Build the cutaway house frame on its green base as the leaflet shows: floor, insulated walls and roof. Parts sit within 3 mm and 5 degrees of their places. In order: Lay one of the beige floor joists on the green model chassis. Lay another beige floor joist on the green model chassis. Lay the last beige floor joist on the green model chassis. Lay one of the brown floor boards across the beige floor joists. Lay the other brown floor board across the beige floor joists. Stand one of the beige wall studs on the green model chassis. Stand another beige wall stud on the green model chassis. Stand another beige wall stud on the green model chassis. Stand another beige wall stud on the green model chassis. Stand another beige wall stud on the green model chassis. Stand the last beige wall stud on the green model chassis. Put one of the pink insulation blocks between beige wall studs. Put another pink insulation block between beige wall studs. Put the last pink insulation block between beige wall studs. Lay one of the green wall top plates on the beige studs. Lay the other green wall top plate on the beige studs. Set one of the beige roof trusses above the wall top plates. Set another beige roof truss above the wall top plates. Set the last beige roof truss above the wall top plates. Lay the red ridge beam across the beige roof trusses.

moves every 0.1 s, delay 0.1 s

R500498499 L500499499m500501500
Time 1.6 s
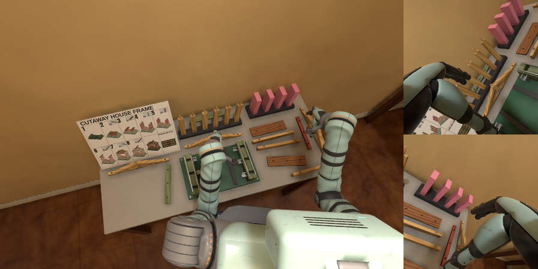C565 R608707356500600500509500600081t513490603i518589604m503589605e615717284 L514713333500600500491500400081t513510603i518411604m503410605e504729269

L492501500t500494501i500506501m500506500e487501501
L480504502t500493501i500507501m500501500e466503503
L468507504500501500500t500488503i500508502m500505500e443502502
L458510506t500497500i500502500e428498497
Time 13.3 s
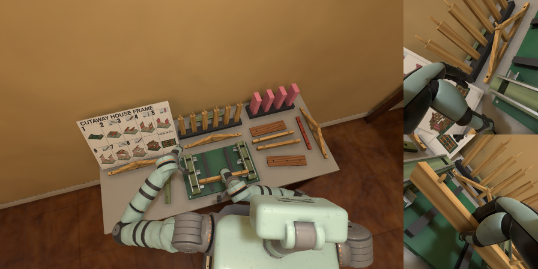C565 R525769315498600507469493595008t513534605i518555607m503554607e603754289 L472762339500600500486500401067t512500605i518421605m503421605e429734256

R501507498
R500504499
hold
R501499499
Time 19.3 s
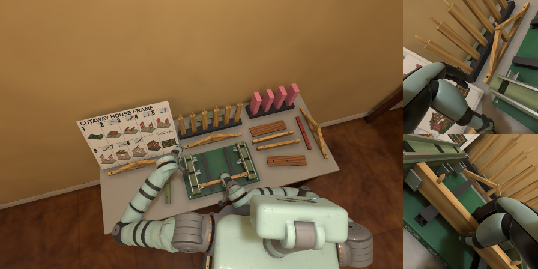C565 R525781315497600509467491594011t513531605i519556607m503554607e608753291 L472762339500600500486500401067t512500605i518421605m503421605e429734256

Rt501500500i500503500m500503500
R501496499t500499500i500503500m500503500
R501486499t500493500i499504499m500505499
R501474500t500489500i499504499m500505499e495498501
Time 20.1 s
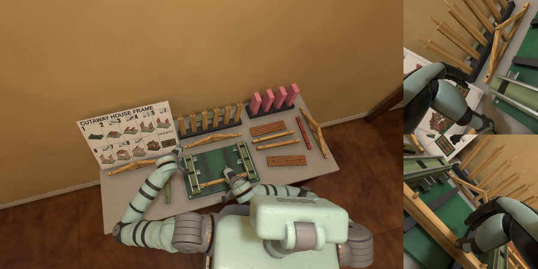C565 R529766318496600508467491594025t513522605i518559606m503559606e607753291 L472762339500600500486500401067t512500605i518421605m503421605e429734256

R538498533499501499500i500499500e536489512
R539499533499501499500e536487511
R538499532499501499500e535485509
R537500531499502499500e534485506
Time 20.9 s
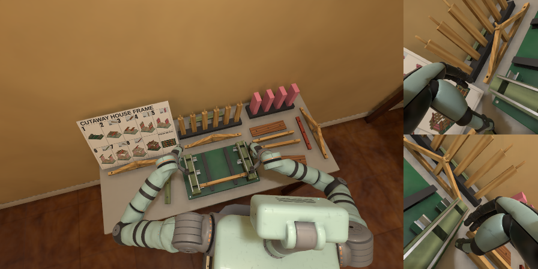C565 R564767350498600503470496595024t513521605i518558605m503558605e640739299 L472762339500600500486500401067t512500605i518421605m503421605e429734255

R538500532500501499500
R538500532499501499500
R538501532499501500500
R538502532499502500500
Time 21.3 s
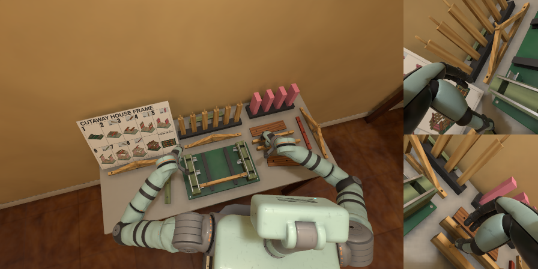C565 R580768365499600502472498596024t513521605i518558605m503558605e648733299 L472762339500600500486500401067t512500605i518421605m503421605e429734255

R537502531
R535504529500501499500
R524512519
R510518507500500500500
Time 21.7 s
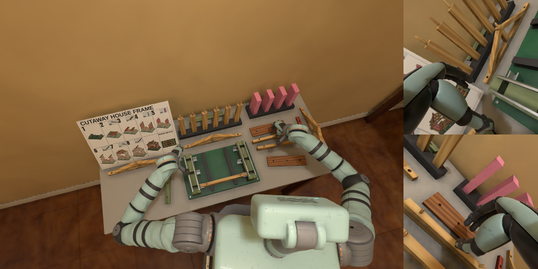C565 R594771378500600500473500596024t513521605i518558605m503558605e651729300 L472762339500600500486500401067t512500605i518421605m503421605e429734255

R502513501500500500500
hold
hold
hold
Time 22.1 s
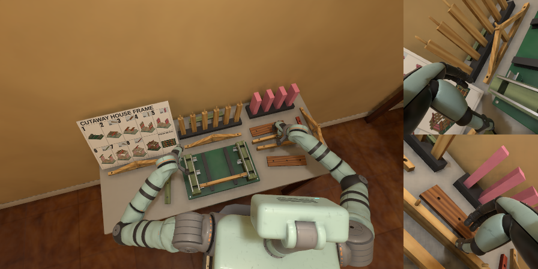C565 R595775378500600500473500596024t513521605i518558605m503558605e650731299 L472762339500600500486500401067t512500605i518421605m503421605e429734255

hold
R501507499
R500515499
R499521498
R500525498
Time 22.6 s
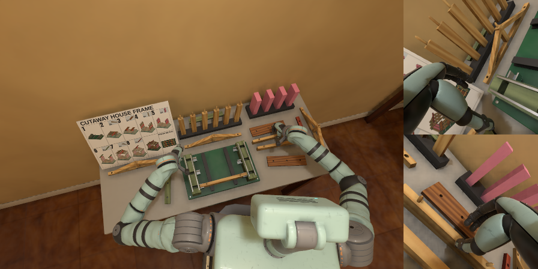C565 R595779378500600500473500596024t513521605i518558605m503558605e649732299 L472762339500600500486500401067t512500605i518421605m503421605e429734255

R500523499
R500518499
R500509498
hold
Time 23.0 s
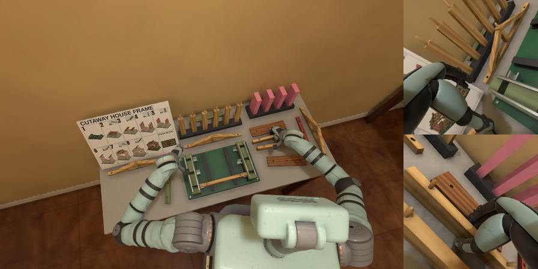C565 R594789378500600500473500596024t513521605i518558605m503558605e646736297 L472762339500600500486500401067t512500605i518421605m503421605e429734255

hold
hold
Rt501513499i500492500m500491500
hold
Ri500492500
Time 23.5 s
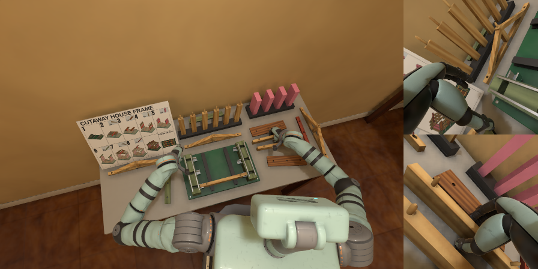C565 R594790378500600500473500596016t513526605i518555606m503554605e646737297 L472762339500600500486500401067t512500605i518421605m503421605e429734255

Rt500509499m500495499
Rt501514497i500493498m500493498
Rt501519494i499490497m501490497
Rt501523492m501488496
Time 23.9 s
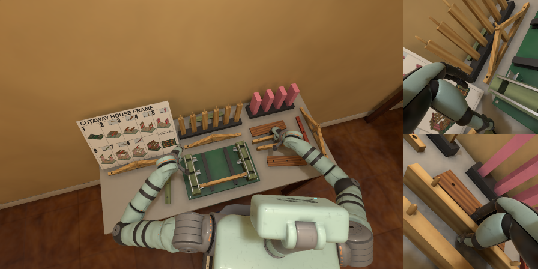C565 R594790378500600500473500596009t513530606i518552606m503552606e646737297 L472762339500600500486500401067t512500605i518421605m503421605e429734255

Rt501525491m501487495
Rt500525490m500486493
Rt500524490m500485492
hold
hold
